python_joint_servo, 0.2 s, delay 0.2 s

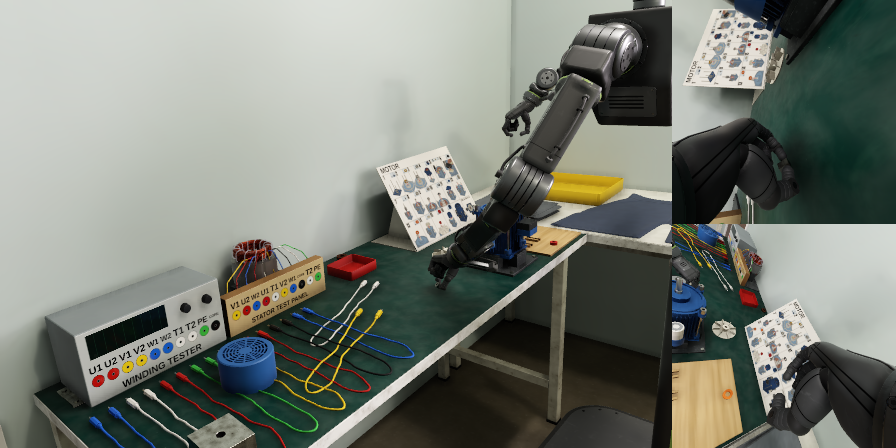R joints 38 69 -42 102 84 -56 -19, 508 -316 322, 0 0 -100, 75 66 0, 10, tips 14 23 90, 15 56 92, 5 36 62, -9 34 56, -18 32 50. L joints 12 42 -61 81 -25 -23 43, 444 246 11, 34 31 -89, -74 67 -5, 3, tips 15 -27 91, 15 -49 92, 6 -37 54, -9 -36 48, -19 -35 43. Torso joints 871. Base. Camera -338 1377 627, 68 -67 -29, -72 -69 -8
right.servo_j([0.655, 1.198, -0.728, 1.783, 1.465, -0.978, -0.323])
right.gripper.move(0.010)
right.move_thumb(0.014, 0.023, 0.090)
right.move_index(0.015, 0.056, 0.092)
right.move_middle(0.005, 0.036, 0.062)
right.move_ring(-0.009, 0.034, 0.056)
right.move_little(-0.018, 0.032, 0.050)
left.servo_j([0.217, 0.742, -1.065, 1.415, -0.429, -0.400, 0.746])
left.gripper.move(0.003)
left.move_thumb(0.015, -0.027, 0.091)
left.move_index(0.015, -0.049, 0.092)
left.move_middle(0.006, -0.037, 0.054)
left.move_ring(-0.009, -0.036, 0.048)
left.move_little(-0.019, -0.035, 0.043)
torso.move(0.871)
base.move(0.000, 0.000, 0.000)

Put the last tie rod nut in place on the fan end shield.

right.servo_j([0.655, 1.196, -0.728, 1.782, 1.464, -0.977, -0.324])
right.move_thumb(0.014, 0.022, 0.090)
right.move_index(0.014, 0.056, 0.092)
left.servo_j([0.068, 0.594, -0.926, 1.336, -1.035, -0.565, 0.911])
left.gripper.move(0.000)
left.move_thumb(0.015, -0.034, 0.087)
left.move_index(0.016, -0.042, 0.088)
left.move_middle(0.006, -0.038, 0.053)
left.move_little(-0.018, -0.035, 0.043)
